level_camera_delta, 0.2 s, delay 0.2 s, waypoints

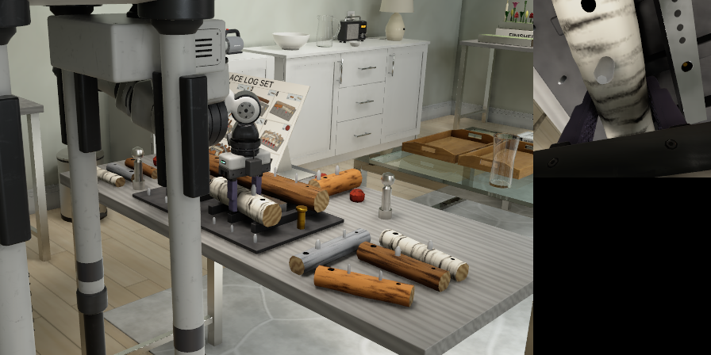R -40 511 1418, 0 100 0, 81 0 58, 51. Base. Camera 565, 1 30 95, 100 -2 0

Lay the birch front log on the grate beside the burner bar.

R500499500500500500508 B500500500
